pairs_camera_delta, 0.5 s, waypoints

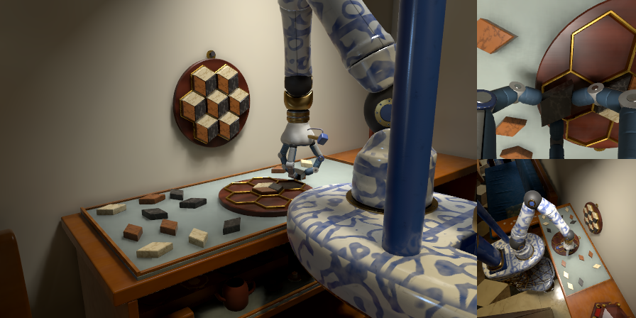R 161 45 1074, 3 97 25, -100 5 -8, 38, tips 0 -27 132, 23 14 132, -22 13 133. Base. Camera 374, -3 -97 -25

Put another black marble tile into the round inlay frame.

position x=-2 y=+9 z=+2 rotation rx=-0.1 ry=-0.1 rz=-1.4 grip=-15 thumb thumb_x=+0 thumb_y=+3 thumb_z=-1 index index_x=-3 index_y=-3 index_z=-2 middle middle_x=+4 middle_y=-3 middle_z=-2 | base forward=+0 left=+0 turn_left=+0.0
